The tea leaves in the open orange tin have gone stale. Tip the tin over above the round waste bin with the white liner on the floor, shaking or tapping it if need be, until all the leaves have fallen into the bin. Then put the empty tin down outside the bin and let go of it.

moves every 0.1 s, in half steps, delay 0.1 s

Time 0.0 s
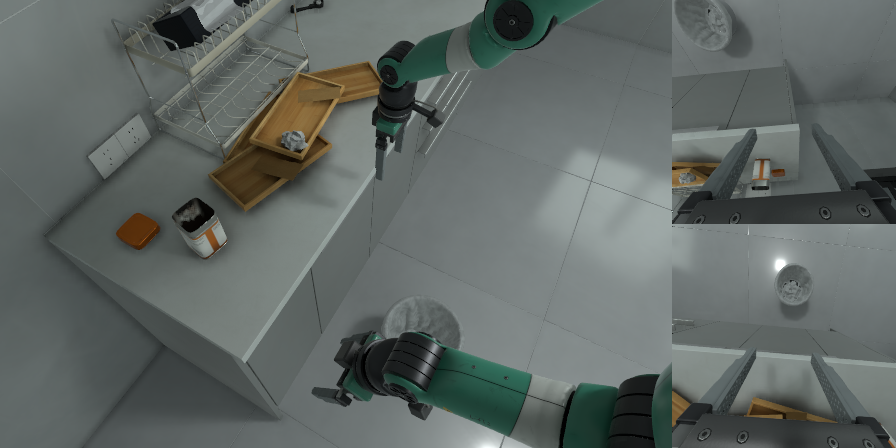C557 R522684410500600500450500414080e557580383 L491683299459588524450500414080e559594260

hold
B500497500
B500489499
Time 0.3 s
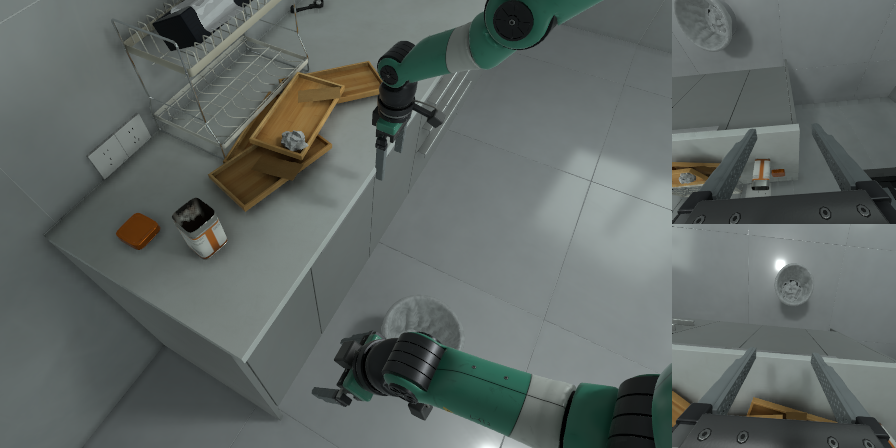C557 R522684410500600500450500414080e557580383 L491683299459588524450500414080e559594260

B501478498
B501467497
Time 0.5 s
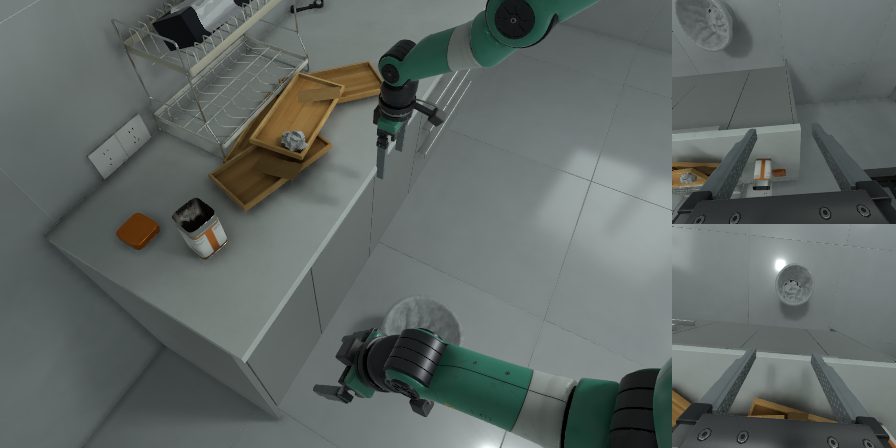C557 R524684412500600500449500414080e558580385 L492683302459588524450500414080e560594261

B501456496
B501447495
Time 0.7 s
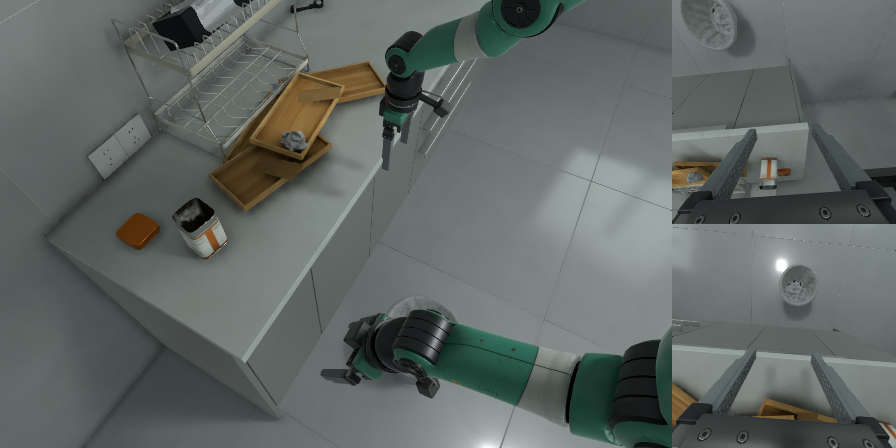C557 R527684418500600500449500414080e561580390 L495683308459588524449500414080e563594266

B501440494
B502435494
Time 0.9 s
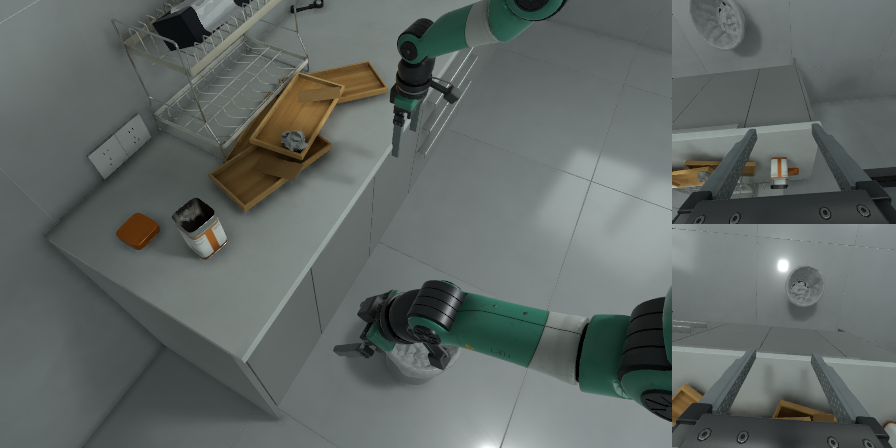C557 R534684429500600500448500414080e566580399 L501683319459588525448500414080e568594276

B502431494
B502429494
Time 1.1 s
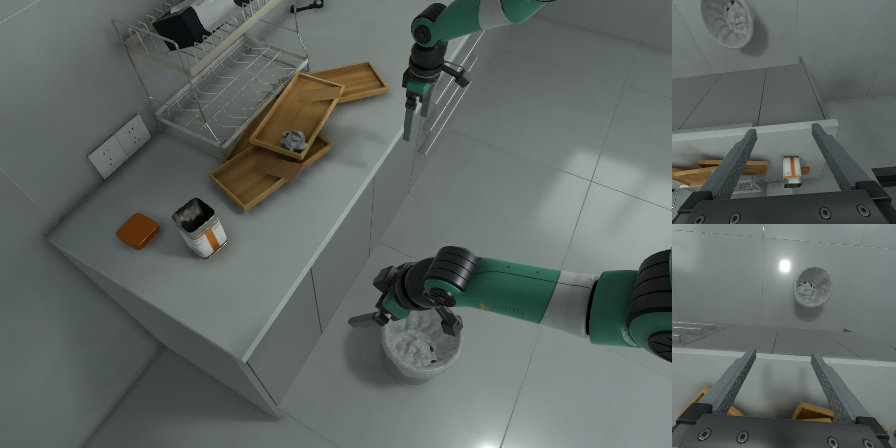C557 R542684441500600500448500415080e573580411 L507683332459588525448500415080e574594287

B501429494
B501431494
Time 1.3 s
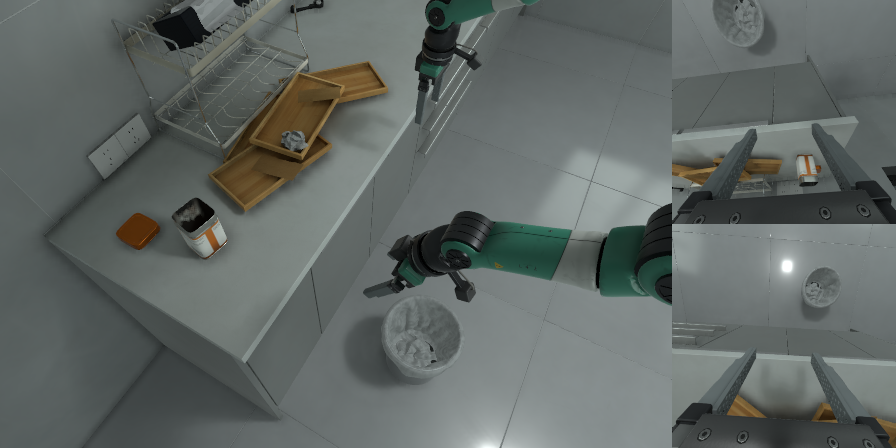C557 R550684454500600500447500415080e581580424 L515683345459588525447500415080e580594300

B501434494
B502440494
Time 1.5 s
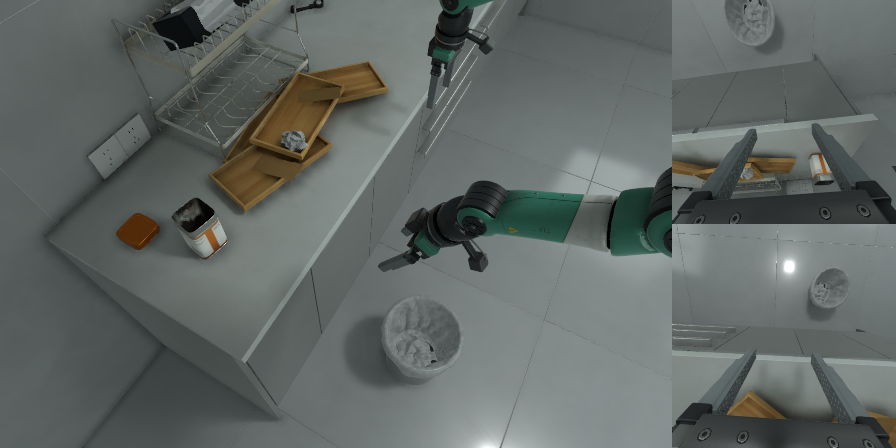C557 R558684467500600500446500416080e589580436 L522683358460588526446500416080e587594312

B501447495
B501456496
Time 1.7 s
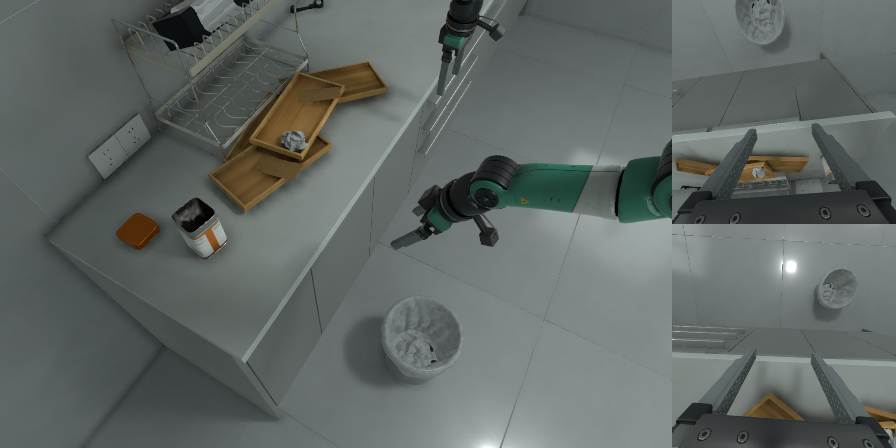C557 R565684478500600500445500416080e597580447 L528684369460588526446500416080e594594323

B501466497
B501476498
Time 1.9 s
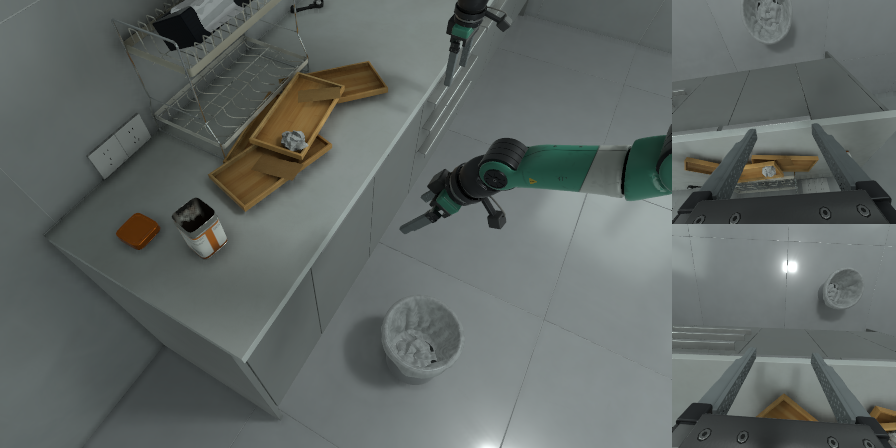C557 R571684485500600500445500416080e602580456 L533684377460588526445500416080e598594332

B500488499
hold
